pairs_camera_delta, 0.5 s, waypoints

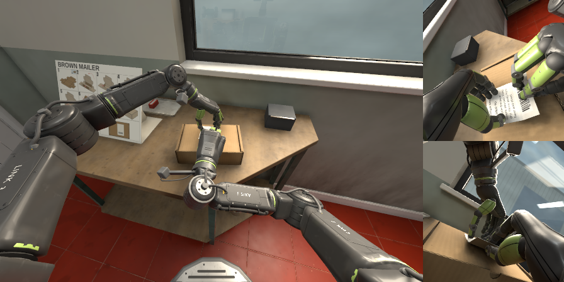R -10 -10 533, 8 -14 99, 18 -97 -16, 0, tips 15 39 124, 21 49 125, 5 52 124, -12 53 121, -28 49 109. L -9 -50 586, 1 75 66, -98 13 -14, 38, tips 15 -20 125, 21 -73 125, 4 -73 125, -13 -74 122, -27 -76 109. Base. Head 0 44. Camera 459, 0 -72 -69

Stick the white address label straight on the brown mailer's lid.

R: position x=+0 y=+0 z=+0 rotation rx=-0.1 ry=+0.1 rz=+0.0 thumb thumb_x=+1 thumb_y=+9 thumb_z=-3 index index_x=+0 index_y=-1 index_z=-1 middle middle_x=+0 middle_y=-3 middle_z=-2 ring ring_x=+0 ring_y=-1 ring_z=+0 little little_x=+0 little_y=+0 little_z=+0 | L: position x=+1 y=+9 z=+8 grip=+1 thumb thumb_x=+0 thumb_y=-1 thumb_z=+0 index index_x=+0 index_y=+0 index_z=+0 middle middle_x=+0 middle_y=+0 middle_z=+0 ring ring_x=+0 ring_y=+0 ring_z=+0 little little_x=+0 little_y=+0 little_z=+0 | base forward=+0 left=+0 turn_left=+0.0
